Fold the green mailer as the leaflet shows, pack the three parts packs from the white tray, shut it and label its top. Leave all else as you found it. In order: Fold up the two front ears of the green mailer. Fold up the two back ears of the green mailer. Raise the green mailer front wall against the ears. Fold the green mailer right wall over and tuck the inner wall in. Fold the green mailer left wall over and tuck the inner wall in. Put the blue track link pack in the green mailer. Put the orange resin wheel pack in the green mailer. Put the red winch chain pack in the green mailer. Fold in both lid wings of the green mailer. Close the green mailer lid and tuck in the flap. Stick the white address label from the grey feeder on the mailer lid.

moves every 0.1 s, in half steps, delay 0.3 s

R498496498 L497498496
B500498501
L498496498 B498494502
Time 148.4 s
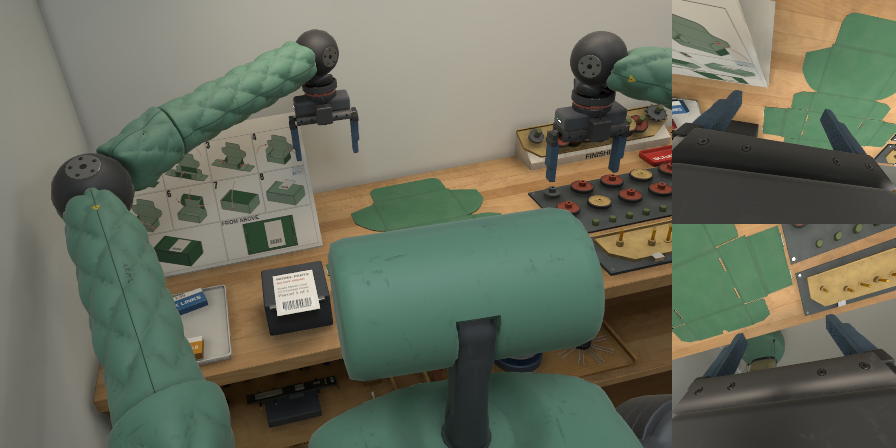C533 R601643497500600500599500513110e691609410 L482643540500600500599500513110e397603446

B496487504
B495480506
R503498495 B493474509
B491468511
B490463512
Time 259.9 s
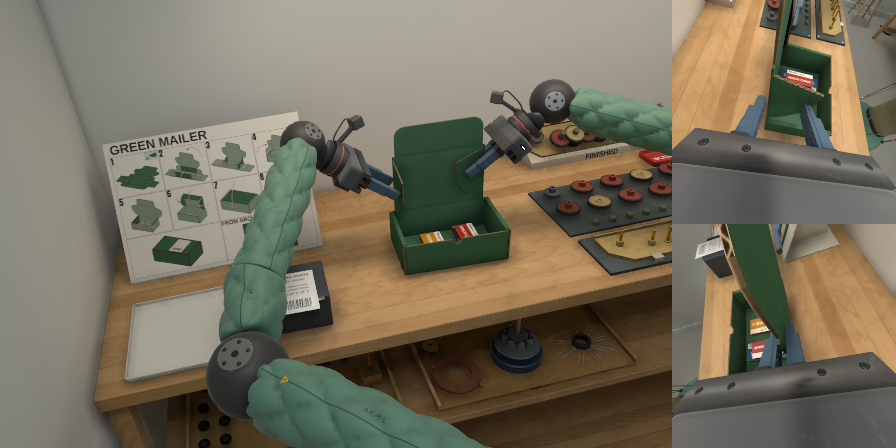C533 R555657532421561488486500599008e712652490 L517657522579560511514500401042e457649393

L528498526500502498490
L515498516500500498478
hold
hold
hold
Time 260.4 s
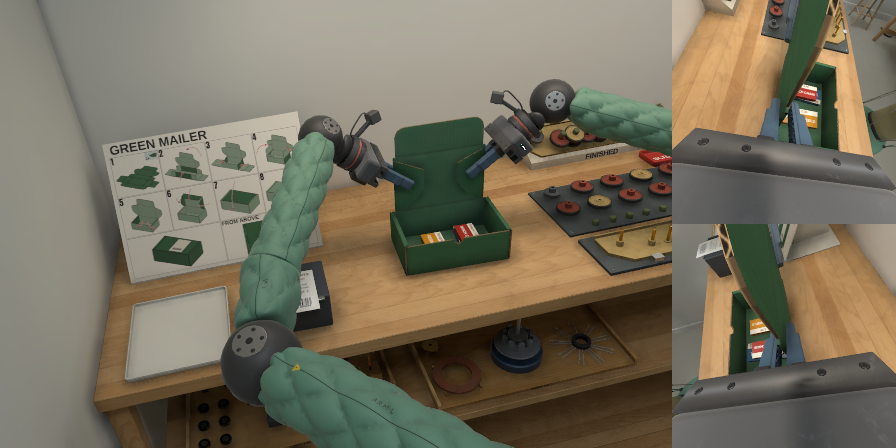C533 R555657532421561488485500599008e711653490 L525657528579560511514500401008e461649399

hold
R497496496500504502522 L504498499500498500523
hold
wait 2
R500498500500500500500 L500496498
L500496498500500500497
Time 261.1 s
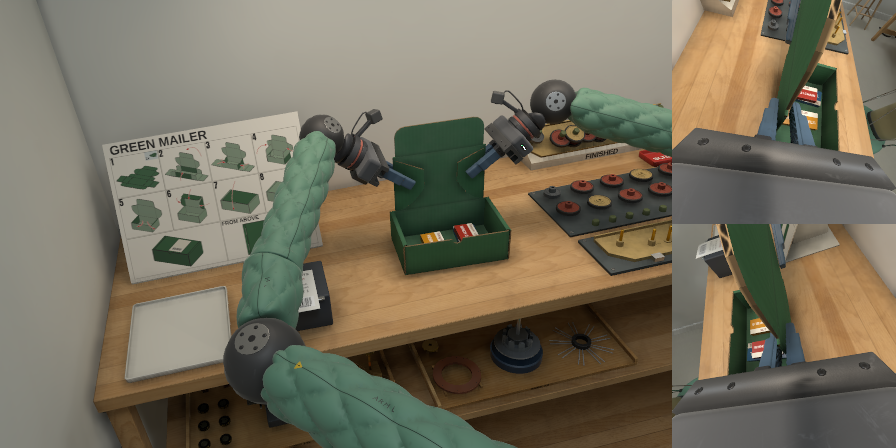C533 R555657532421560489486500599015e712653490 L525657528579560510513500401028e462649399

hold
L502496498502500500509
hold
hold
R511496490500500500530 L492496489500500500530
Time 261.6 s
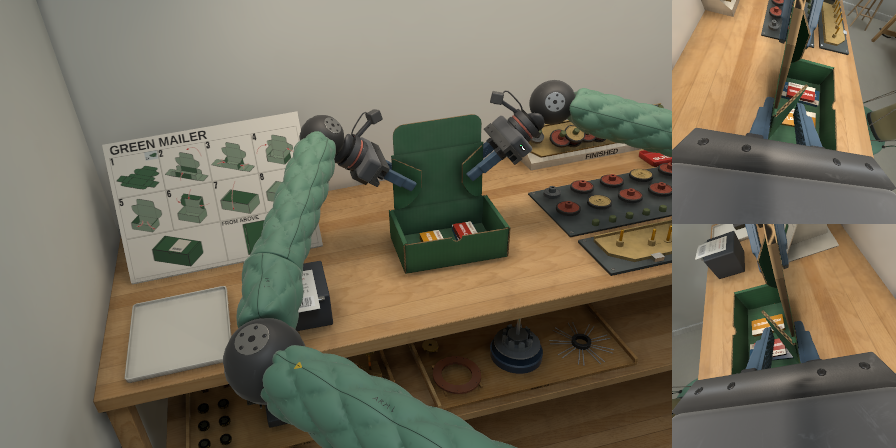C533 R555657532421560489486500599030e712653490 L525657528579560511514499401028e461649399

R529496477 L477496471e490502487
R553496474500500500540 L458496460500500500530
R572494479500500500521 L437496461
R570486493501500492500 L441502469498500502504
R552466506503500477500 L464508475499500506500
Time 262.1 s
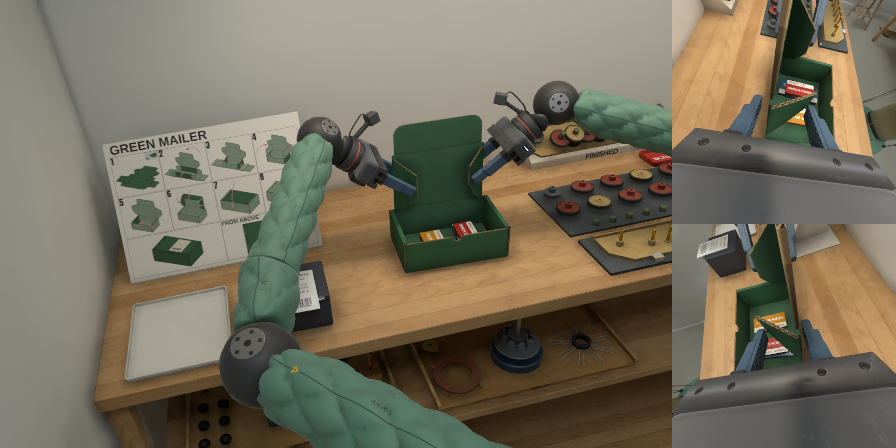C533 R557657530421560489486500599059e715653489 L523657525579560511514500401060e459649396

R530448512505500469500e473430510 L488510475500500510504e495494493
R526438514505500465500e459418512 L492512473498500512500
R522440515504500463500 L492508473498500512504
R515442516504500463500 L494510475500500510500
R501442522505500465500 L494508477500500510500
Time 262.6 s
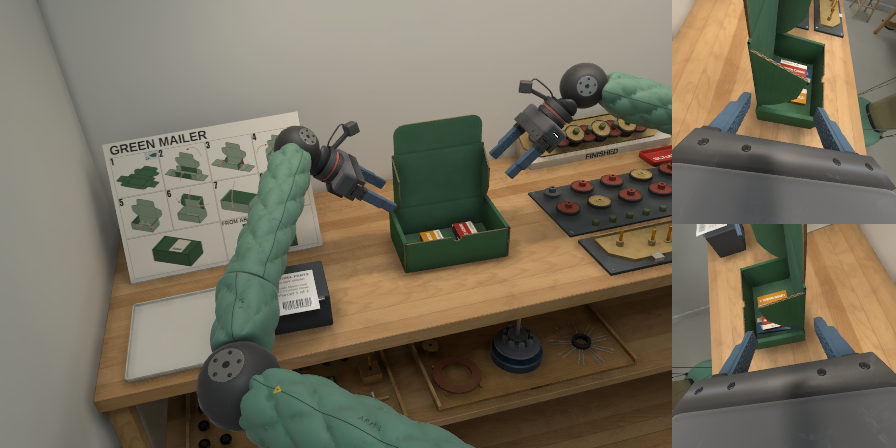C533 R572651530430570491487500599080e723645487 L512659517577563511514500401088e453649388

R488442526507500465500 L495510479498500510500
R476442530506500463497 L499510482498500510504
R470442531504500463500e377424504 L500510484500500510500
R466446529505500465500e378430496 L502510490500500512500
R463448526507500469500e370438495 L505508493498500512500
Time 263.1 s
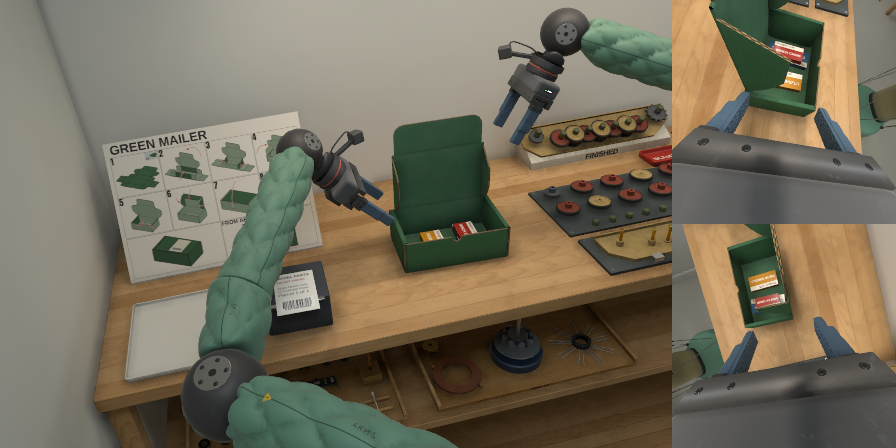C533 R574636535456590494487500599080e708624489 L510662511570571510514500401092e450647383

R457458521506500473500e371452491 L508508497498500510500
R445470512505500477500 L508508499498500510500
R436484502503500481500 L510508500500500512500
R426494493504500485500 L510508500500500512500
R422498490502500490500 L510508499498500510500
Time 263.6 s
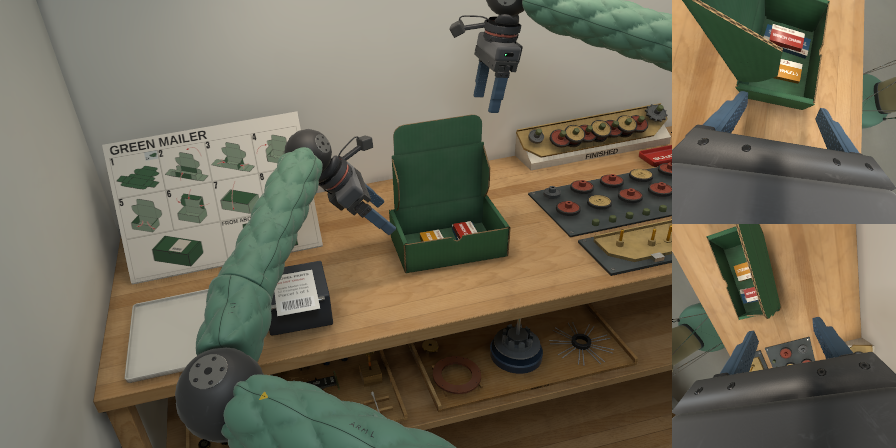C533 R564622543485599497486501599077e680605487 L510665509563578509514500401096e450645382

R421500488503500491500e379498476 L508508499498500510500
R442502489503500493500e404502478 L508506499499500508500
R474498492e443504486
R500498498 L506496499500500502500
hold
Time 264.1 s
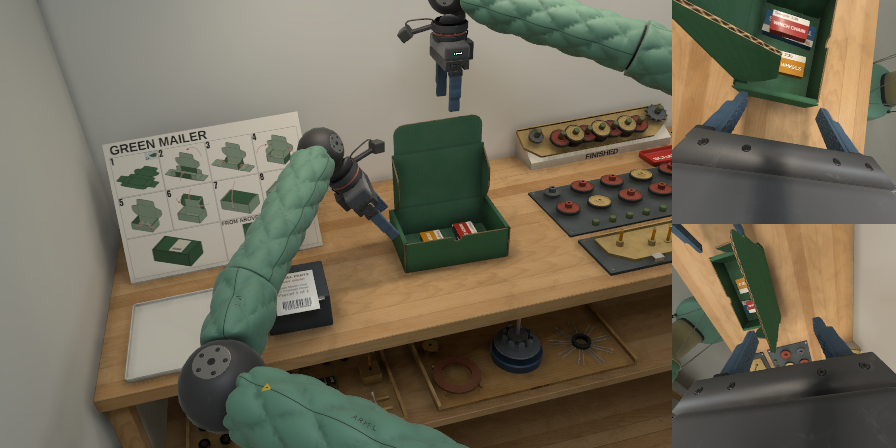C533 R544621542499600499486501599077e652600482 L512669509555583508514500401096e451643384

hold
hold
L500496498
R502496498
hold
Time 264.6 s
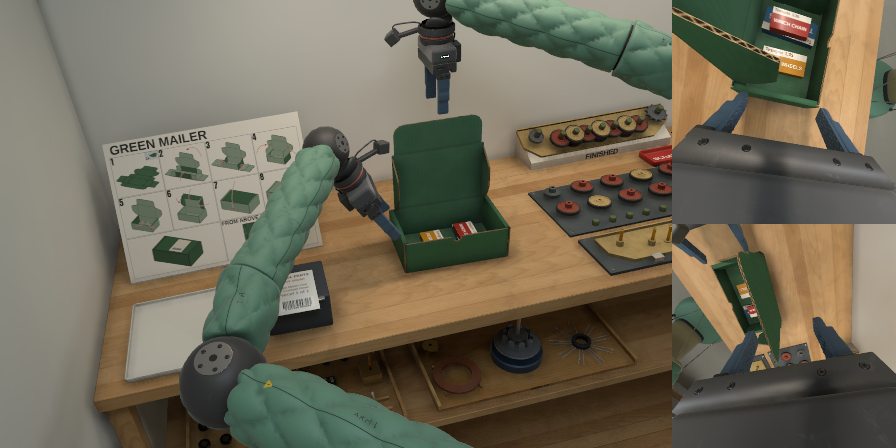C533 R541621542500600500486500599077e648599481 L513669509553585508514500401096e451642384

R504496497
hold
hold
R503512508 L510510511499500504500e516500524
R504526516 L515522522499500508500
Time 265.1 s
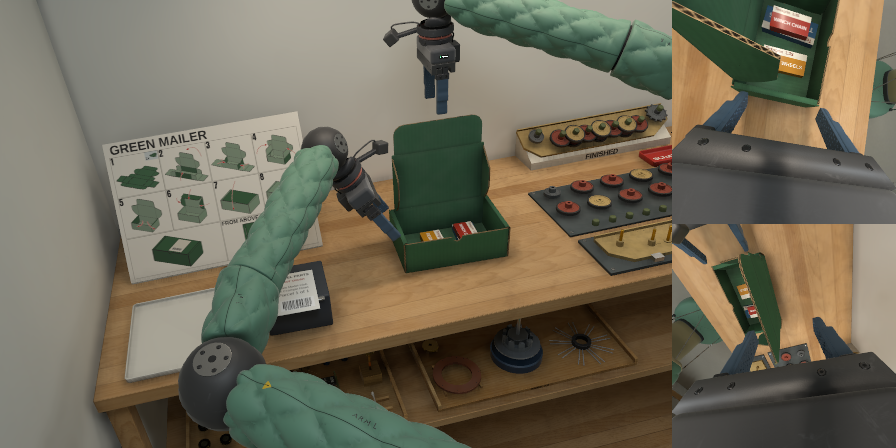C533 R540621541500600500486500599077e648599481 L512669509553585508514500401096e451642384

R504526514 L515528518
R504516501 L507526507
R505504477 L502512498
R506508461
R509518454
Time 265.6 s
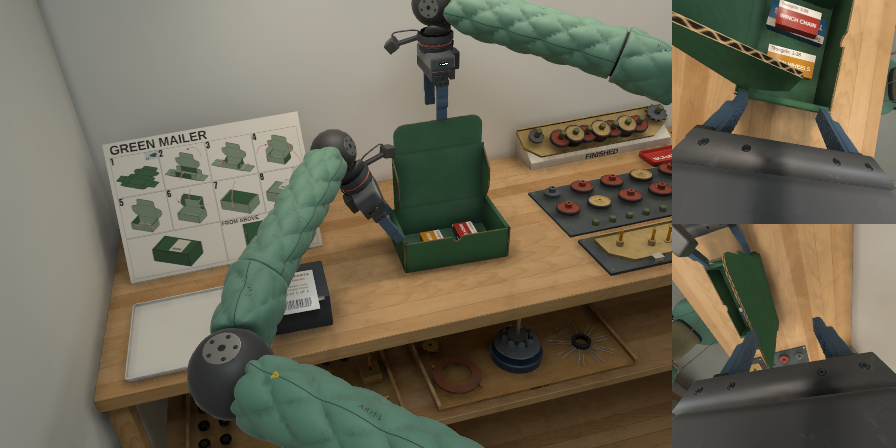C533 R541626544500600500486500599077e647602482 L514674513550586507514500401096e453643387

R509528454
R510544456e520526513
R508562458502498500500e522532515
R507574465e523540517
R507568467502498502486e519538515
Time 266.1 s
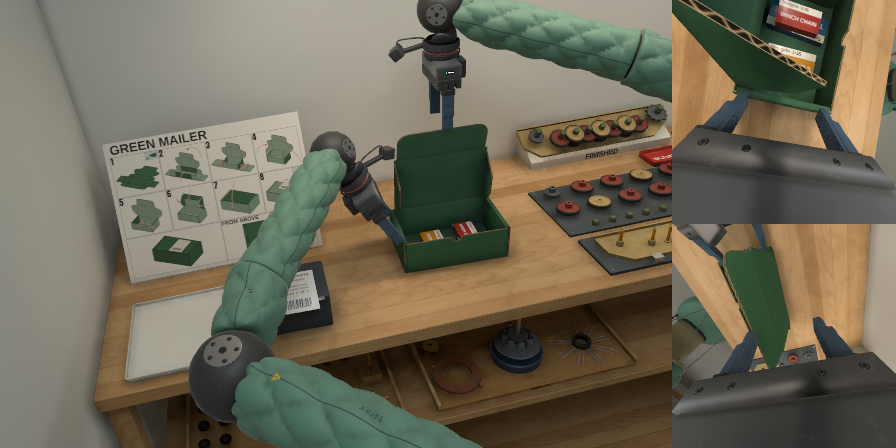C533 R542627533500600499487501599078e654603484 L514674512550586507515500401095e453643388

R508560460
R509556452504500499485
R511554452 L504506499
R510554456506500501500
R508552462517500504500e519518507
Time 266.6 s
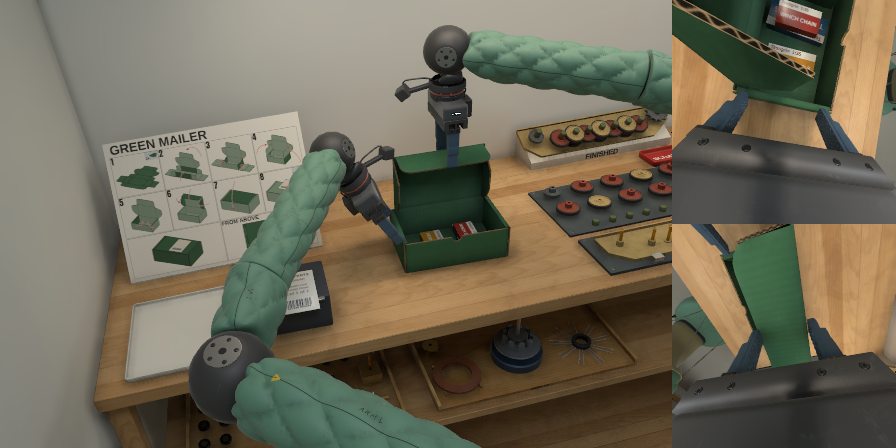C533 R544646522500600500486500599062e664611488 L514674512551586507514500401095e453643387

R507554469527500504500e523510505
R506548475533500505500e519506503
R505546481535498505494
R504536487535500505500
R502526488537500504493
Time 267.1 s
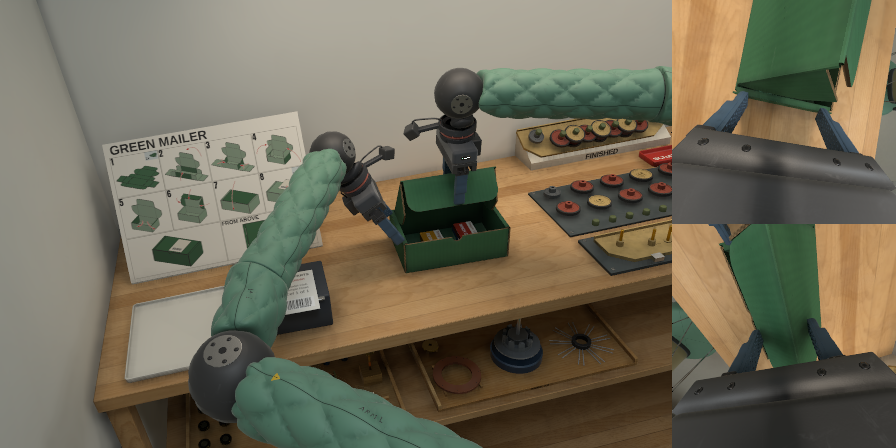C533 R545658513498599515486485598063e671613489 L514674512550586507514500401095e453643388

R502518490531500505500
R502512490525500504500
R504516487518500501500
R504516485508500501513e494504501
R506514483492500499500
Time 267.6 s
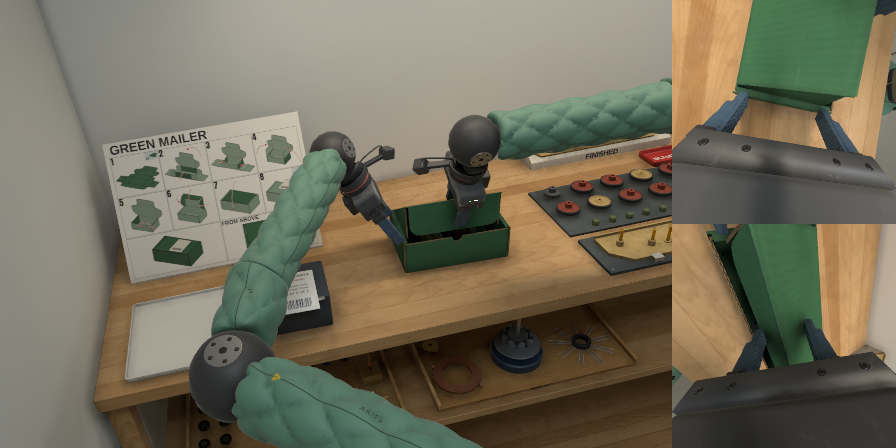C533 R545666510494589544488455589054e675611489 L514674512551586507514500401095e453643388

R505508481477500497514
R506520483477500497500
R506534485486498498500 L502502500
R504536487 L496482499502500498500
R504530489 L487458494503500495483
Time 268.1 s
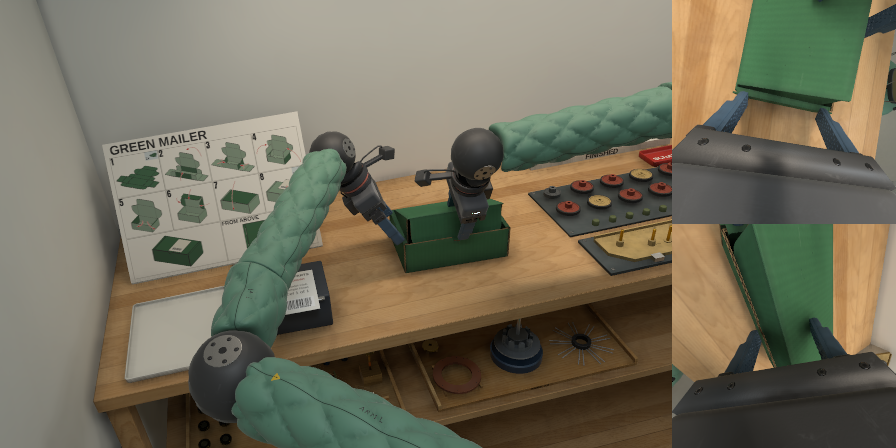C533 R546670506494591541488458590068e675612489 L514674512551586507514500401095e453643388

R503520491 L473432480512500500500e486480476
R503510493 L464420461522498509471
R503504495 L460432447526496512500
R502502498 L459454442526494514493
R501486496e490498500 L458476436527492516500
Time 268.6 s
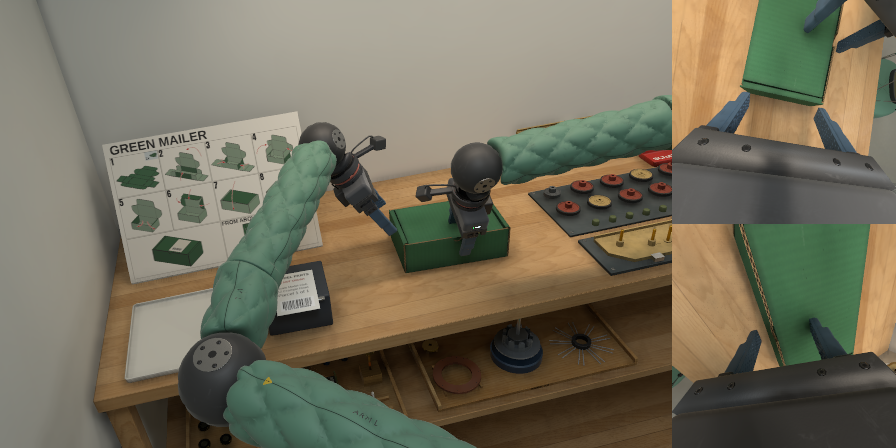C533 R546678504494592538487461591069e675617490 L509663509550585515515508401069e449639380

R503464495496502499487 L457488430527490520495
R502430502488502498500 L458492423527490520500
R501412510480502499481 L460492425527490518495e468508396
R500416516478508499500 L458492423527490518500e471506389
R500438516480516501500 L460492423527490518495
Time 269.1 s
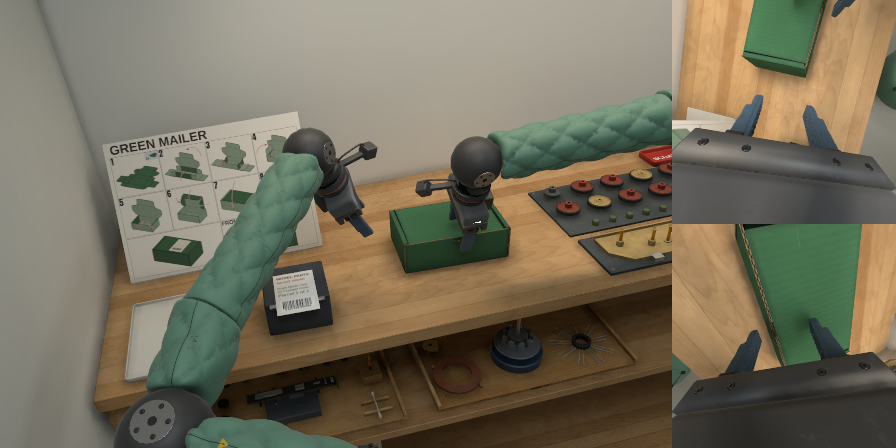C533 R546673503496593537487463592063e675615490 L498657493536586537518533407057e439638359

R502464512484526502500 L460494425527490520500
R502482512488532502497 L458494425527490520495
R501488510492534501500 L458490425527490518500
R501488508492536503500 L458490421527490518495
R501486508490534503500e479504497 L460490423527490518500
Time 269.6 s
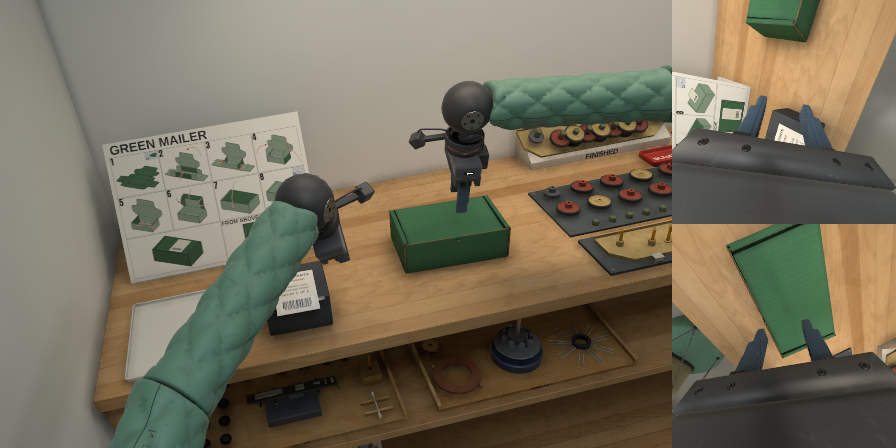C533 R546657507499598520501480598046e674610489 L486655472516577561518559421042e432639327

R502486512490534503497e479504497 L460488421529490520495
R502486512490536503500e480506499 L460490423527490520500
R501488510490536503500 L460492423527490518500
R501490508490534503500 L471516440520492515500
R500488510490534503497 L480534459514494510500
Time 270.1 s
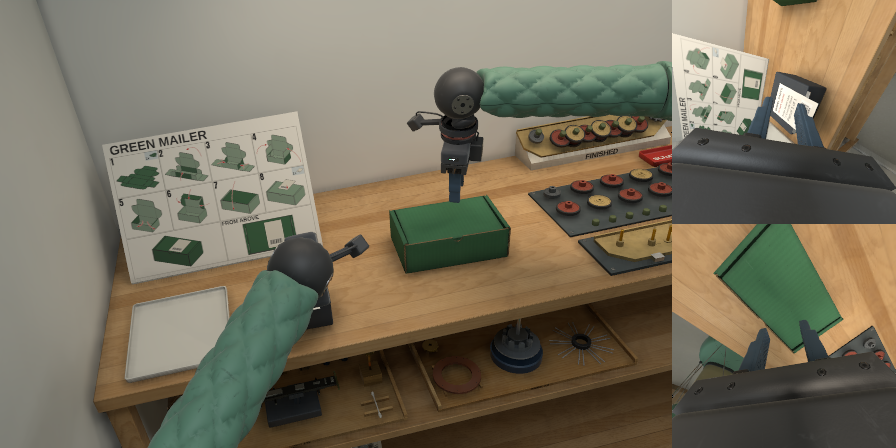C533 R546654510501599511533489594043e671610488 L474653452497560580513580441032e433644295

R500488510490534503500 L491528481507498505500
R500488510490534503500
R501490504494522501500
hold
R504496497
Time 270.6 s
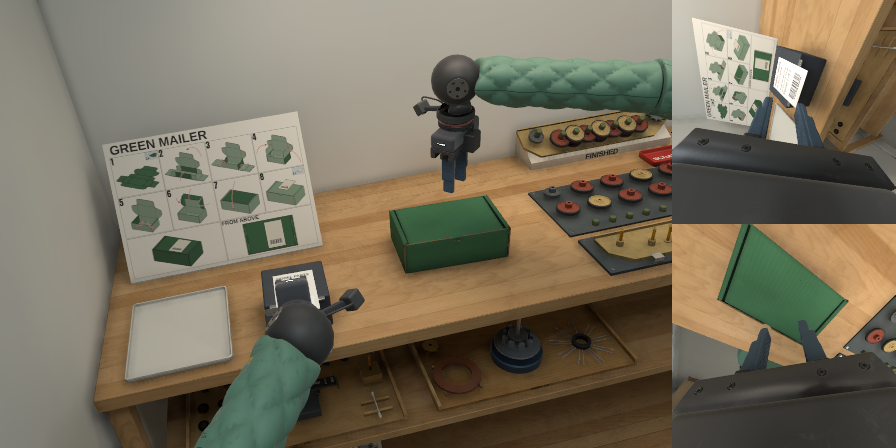C533 R545652512501600501562499578040e669611488 L468658440487547587507588453032e438645273

hold
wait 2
R504498499 L504498501
hold
R504496499 L504496501
R504496499
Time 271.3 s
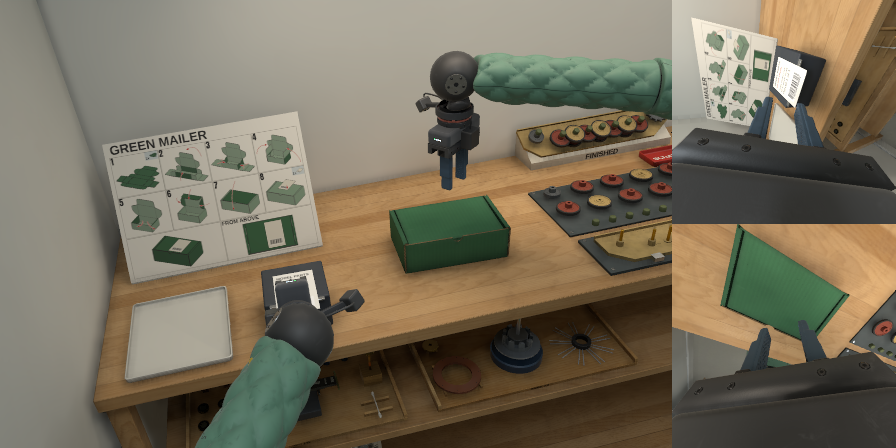C533 R545651513501600500567500575040e668611488 L468658440487547587507588453032e438645272

Re490498498
hold
R504496499500508502500 L501506504510498500500
R504498501500524502500 L500522514525498504500
R507498503500532500500 L501534518531500505500
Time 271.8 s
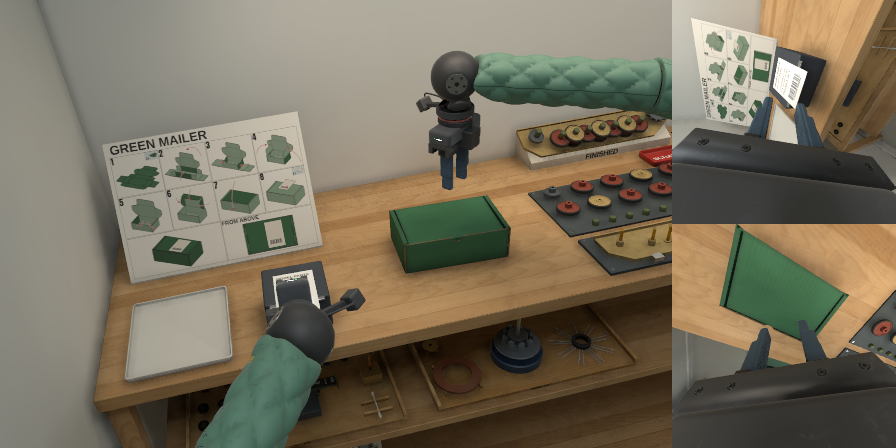C533 R545651513501600500567500575040e669610488 L468658441487547587507588453032e438645273

R504498501500532500500 L503534518531500505500
R504498501500530500497 L502530516531500505500
R507496503500530500500 L502530516529500506500
R507496503500530500500 L502528516529500504500
R507498503500532500500e490494498 L503522520527500504496
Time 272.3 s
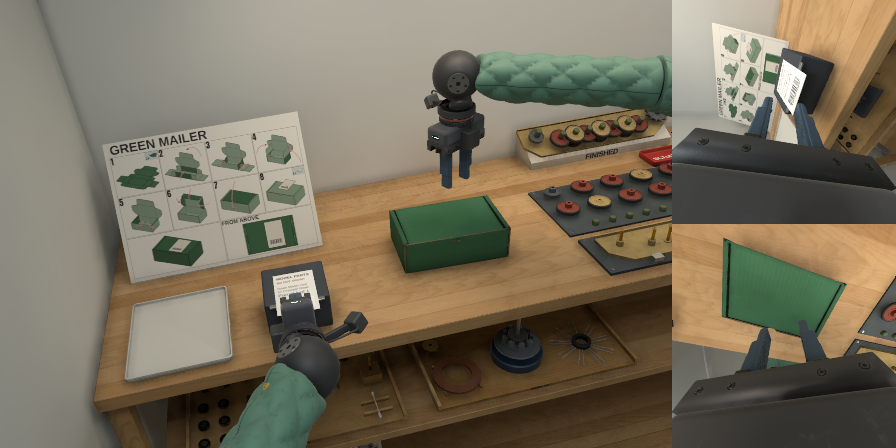C533 R546651514500600500580500560040e670610488 L468665444485529595505596472032e438647272

R507498503500534500500 L502516526521500505500
R507494503500536500500 L501506530515500504492
R507496503500538500500 L497500535508500501500
R507496503500530502500 L498498529504500501500
R504498501500514502500 L500496514
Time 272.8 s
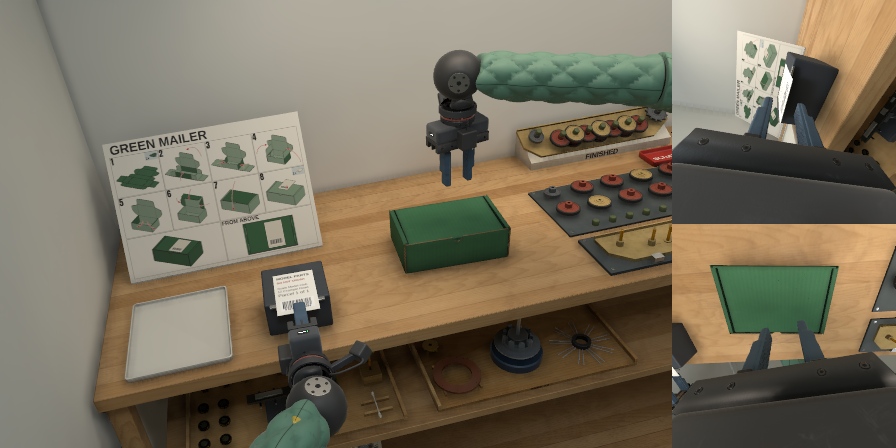C533 R547651515501600500594500533037e670608487 L468673450485504599501600496028e437649277

L502494502502500500500
L502494498
R504496497 L502496498500500500476
hold
hold
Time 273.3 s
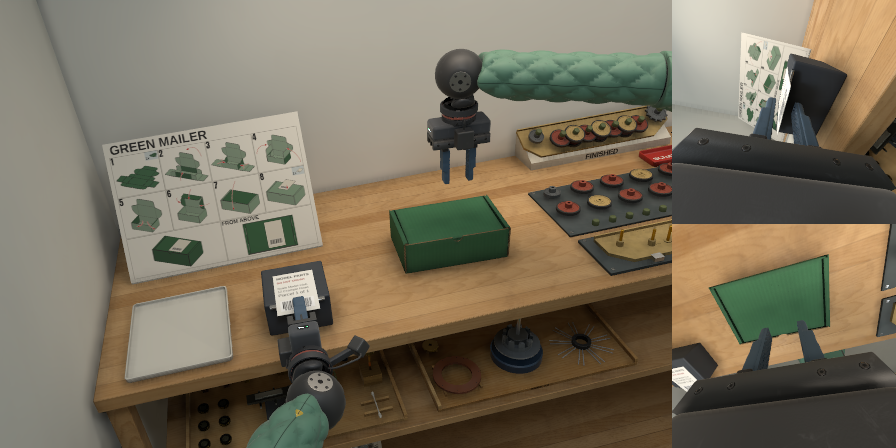C533 R547651516500600500599500513037e671607487 L467673456485500599500600500024e435651283

hold
L502494498
L503490495
L505478491
L505464481
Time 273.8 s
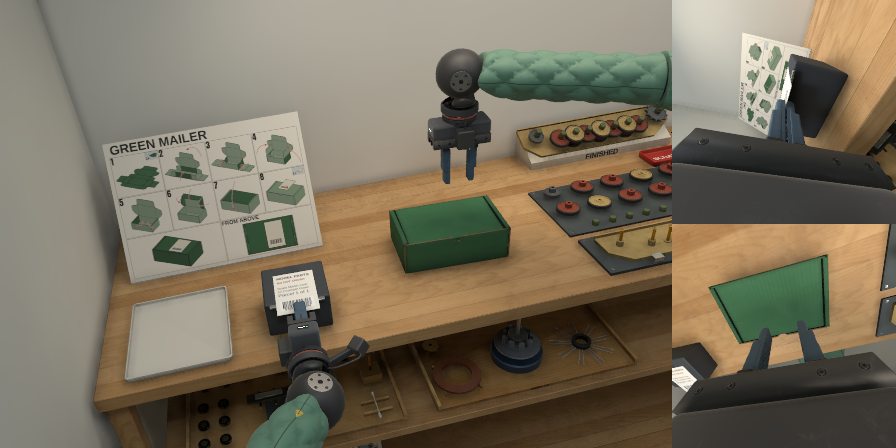C533 R548651516500600500599500514037e671607487 L467673455485500599500600500000e435651283

L504448473
L506434473
L507442479
R502498500 L504470489
hold
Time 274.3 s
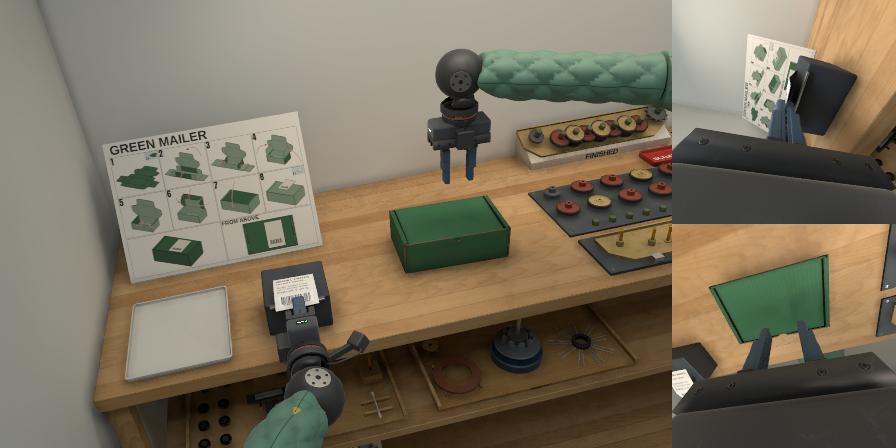C533 R547651515500600500599500514037e671607487 L467667452485500599500600500000e436649279

hold
hold
hold
hold
R504496497 L504494497
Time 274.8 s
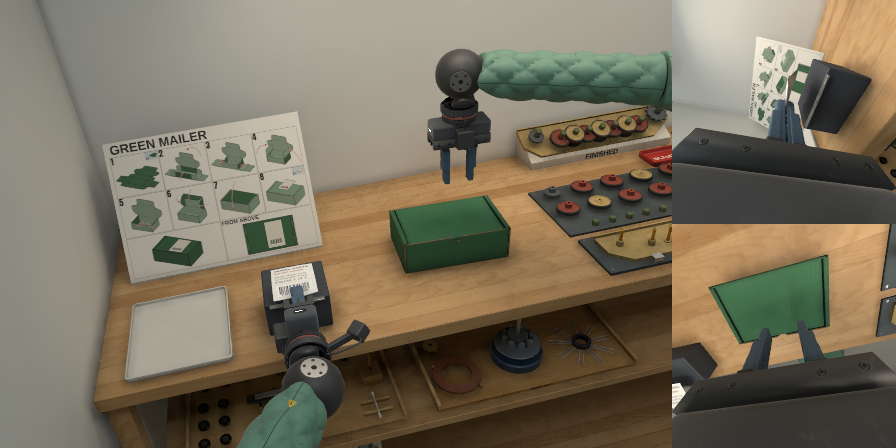C533 R547651516500600500599500514037e671607487 L468660450485500599500600500000e437648276

hold
R502496498
hold
hold
R503500504 L535496529
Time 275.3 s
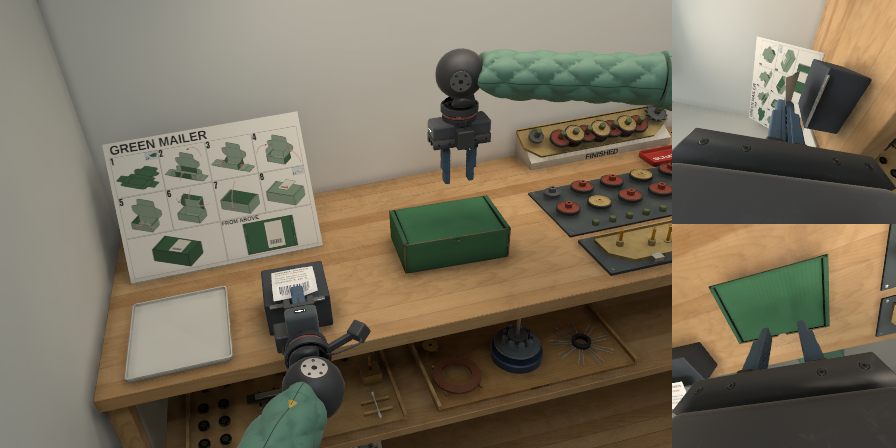C533 R547651515500600500599500514037e671607487 L468660449485500599500600500000e437648275

R501502510e484512502 L566494559e475510603
R502506516e480508501 L580496575e474508625
R502506514 L580494573
R501504510 L581494571
R499502508 L581492571
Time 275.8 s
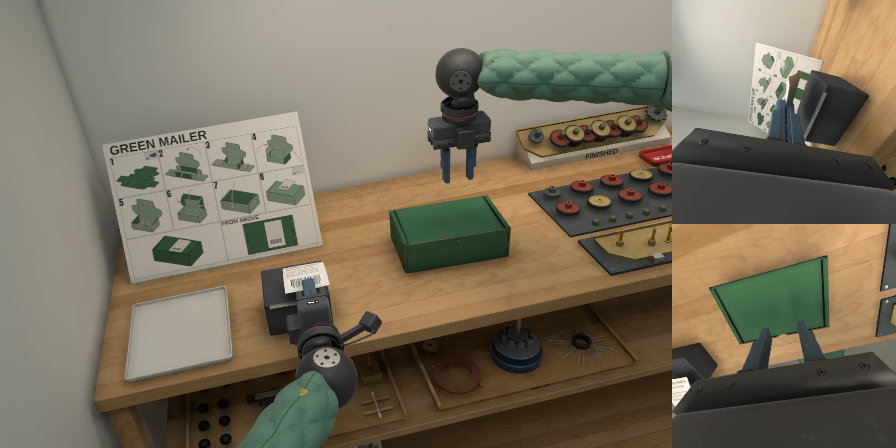C533 R547652517500600500599500514037e670608488 L476659457485500599500600500000e433649291

R500504510 L581494571
R502504512 L580496573e506510633
R502504512 L580494573e512506630
R502504512 L581492571e517504627
R500504510 L581496565
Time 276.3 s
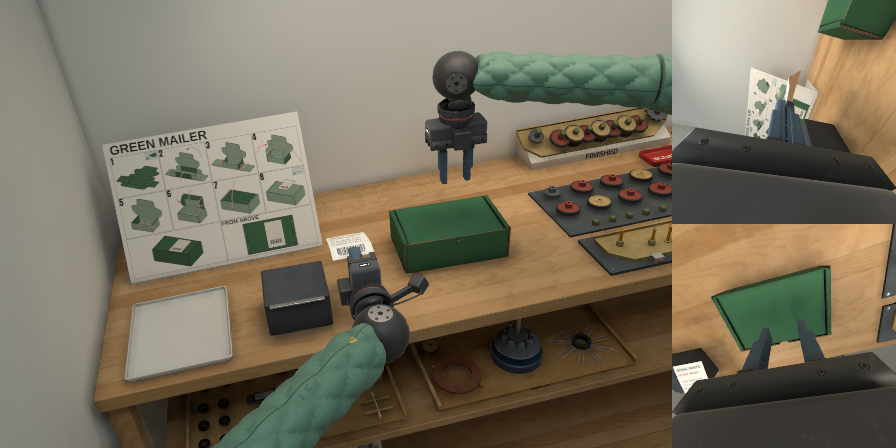C533 R547653520500600500599500514037e669609488 L495659475485500599500600500000e432652318

R500506510 L584498560
R500504510 L585502552
R502504512 L587508543500502500500e536514602
R502504512 L591510537e542512601
R501504510 L594510530e543516597
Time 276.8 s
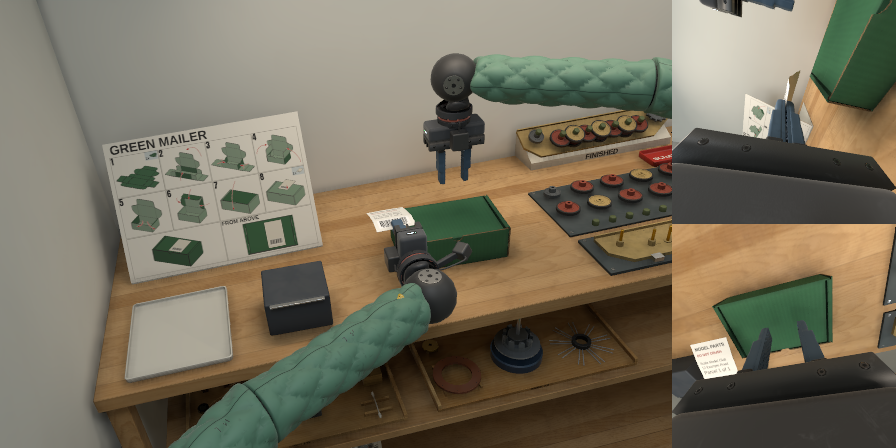C533 R546656524500600500599500514037e668610488 L516659494485500599500600500000e437653350

R501506510 L593514528e546526592
R501508510 L589514527e548522588
R503524504 L564520523
R503542495 L534526513
R503546491e491528507 L515524504
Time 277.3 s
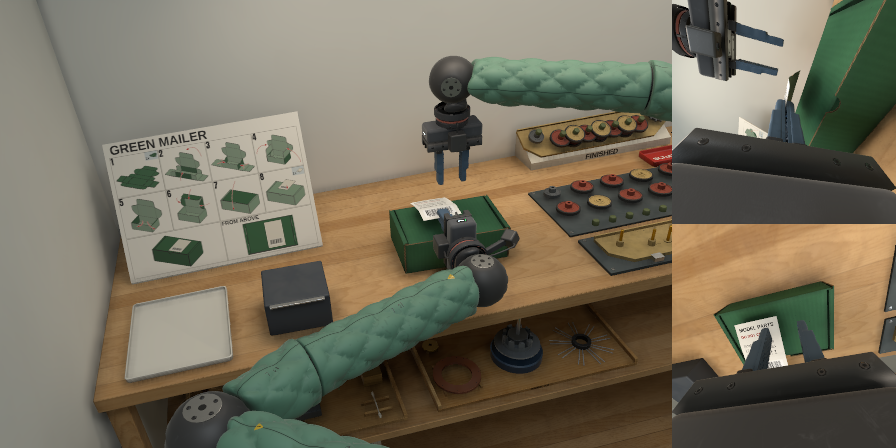C533 R546658527500600500599500514037e667611488 L540662504486500599500600500000e447657376

R503548491 L508522497
R503538493500498500500 L504510497
R503532495 L502502498
R502522498
R502520498 L502496500500500500510
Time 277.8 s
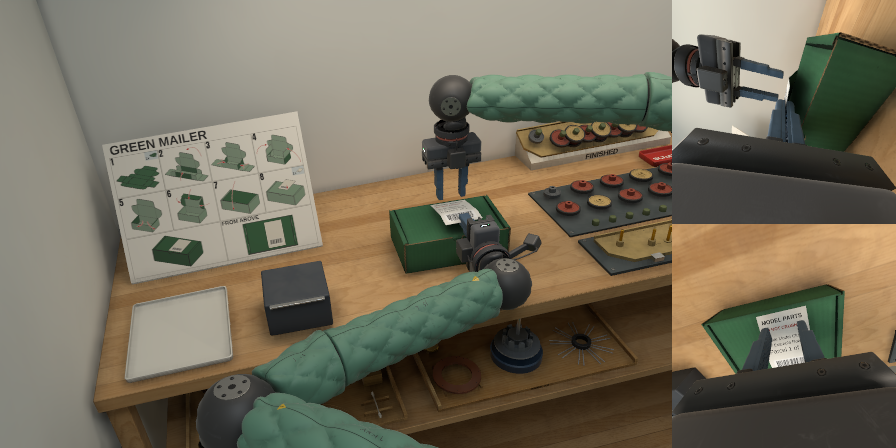C533 R546668527500600500599500514037e668616489 L549669508486500599501600500000e452661385

R502510498 L502494500500500500509
R504510497 L504492497
L503496491
L505496481
L507496467
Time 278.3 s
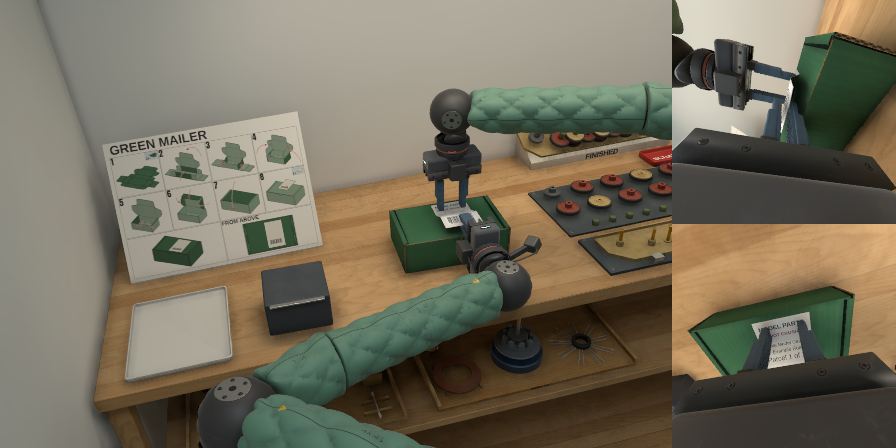C533 R546674527500600500599500515037e668619490 L549669508486500599501600500010e452661385

R502510498 L508496458e492500487
L506496471
hold
hold
hold
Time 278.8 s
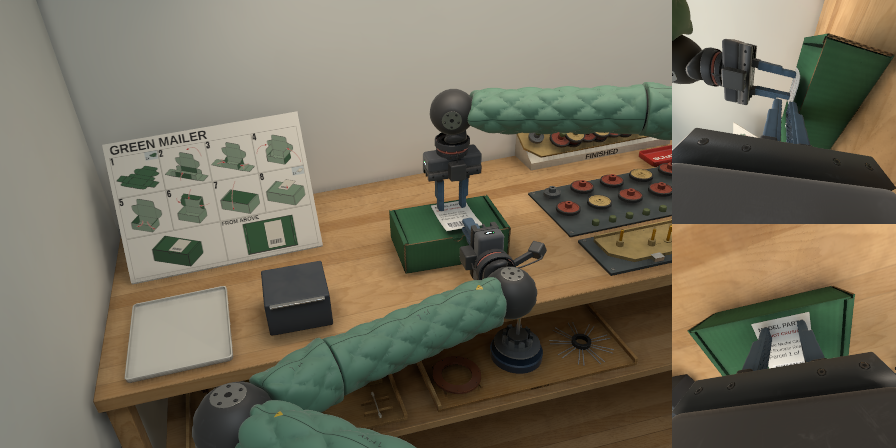C533 R546674527500600500599500515037e668619490 L550669501486500599501600500009e451662382

hold
hold
hold
L502498500
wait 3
R503494493 L479482471492500499510
R504480487 L457470442484500498520
R505480465e500494498 L445460427479500497500e455450418
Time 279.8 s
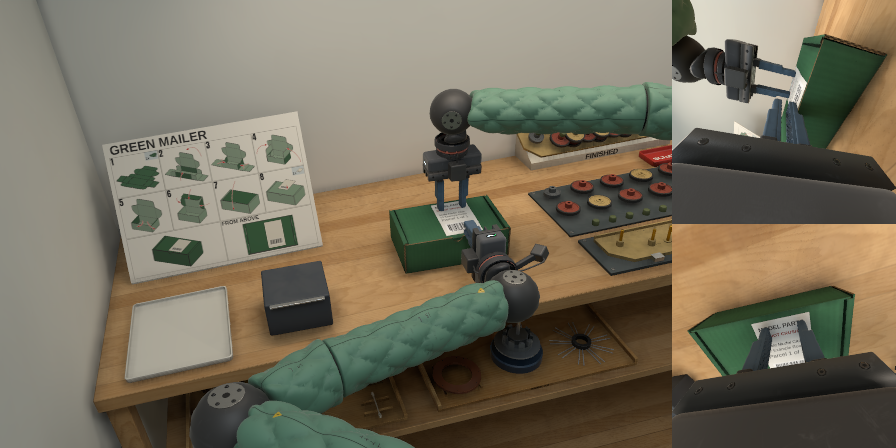C533 R546674527500600500599500515037e668619490 L550669500486500599501600500009e451661382

R508492446 L443462432479500497520e457448414
R510512458 L439466445482500499500e463458413
R507522481 L431472456482500499511e466462410
R503520495 L422478463481500497500
R502506498 L416476466481500497511
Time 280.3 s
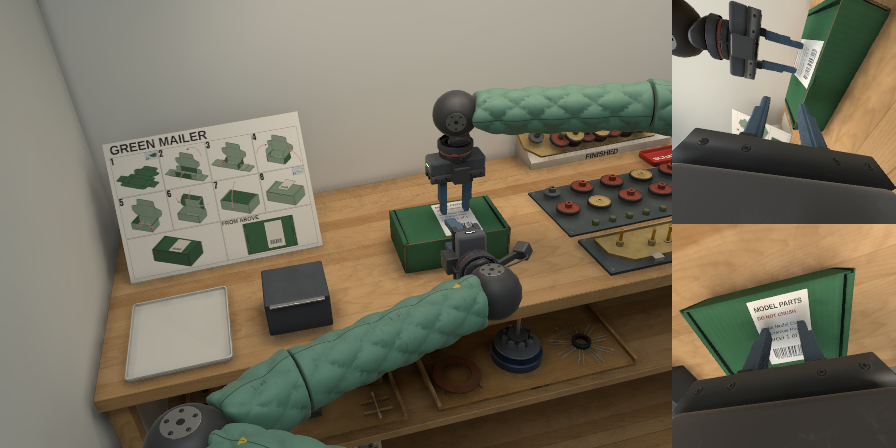C533 R547672519500600500599500515037e670617490 L537661485486515598503599485038e442651365

R503492495 L414476468484500498500
R504480487 L419476472486500498500
R507482465 L453484483490500498500e493486453
R512494446 Le498490488
R512514456 L504496499
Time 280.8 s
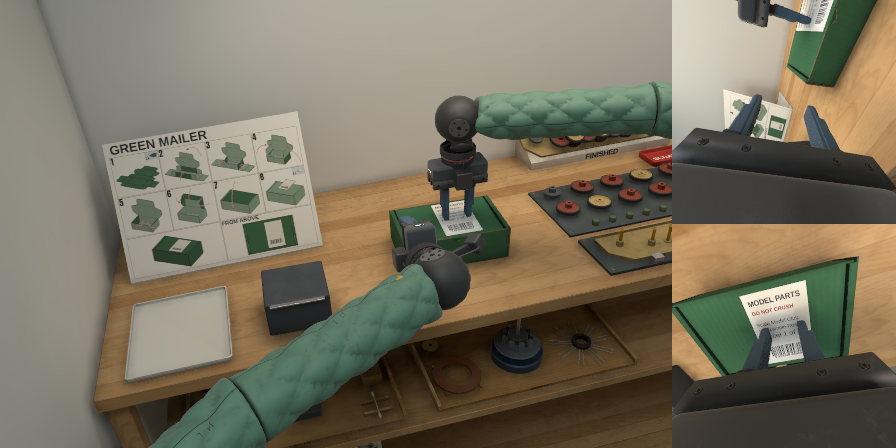C533 R547673517500600500599500515037e671618490 L515656476486531594505595469060e434643338

R507524477
R501518492
hold
hold
R499480496 L502498500
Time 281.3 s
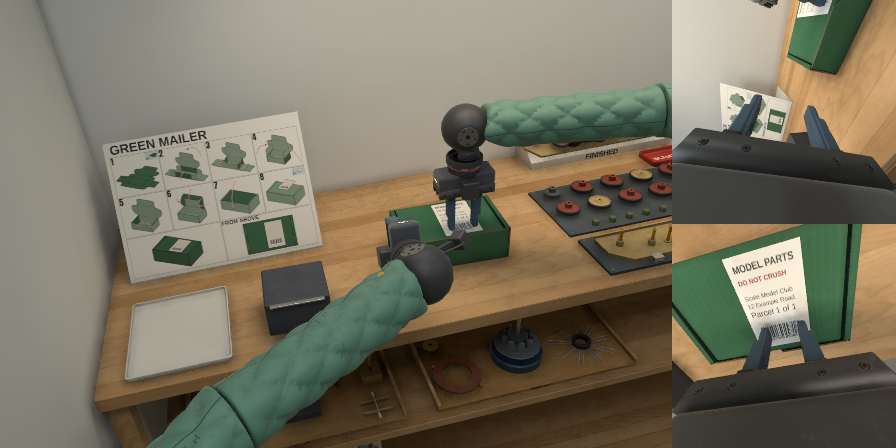C533 R549674509500600500599500515037e674617490 L511655474487534593506594466060e433640332

R499448496498500500526
R502410500e486464490
R504390499500500500540e484452486
R504384499500500500540e482456487
R502394500500500500520e478460487
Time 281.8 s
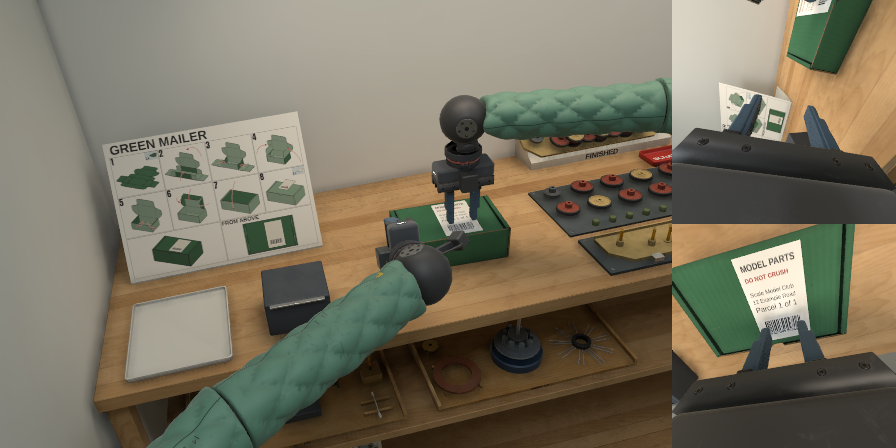C533 R548668508500600500599500515038e674615490 L511655475487534593506594466060e433640331

R502436500e481480493
R502474500
hold
hold
hold
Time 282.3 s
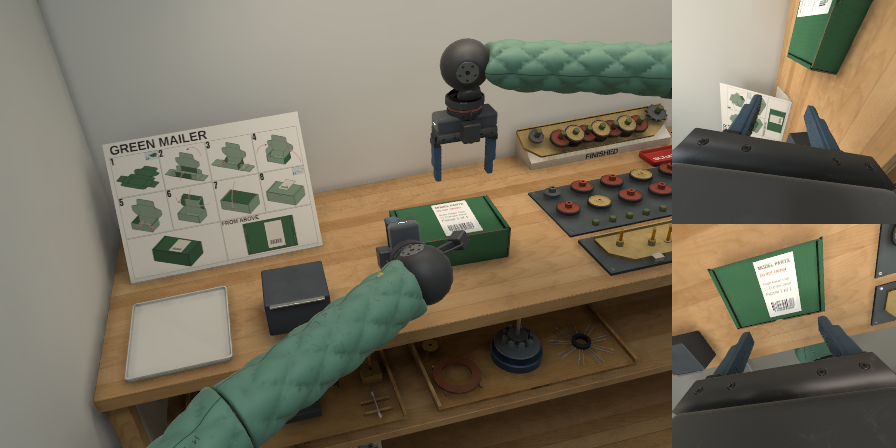C533 R549644509500600500599500514090e673603486 L511655474487534593506594466060e433640332

hold
hold
hold
hold
hold
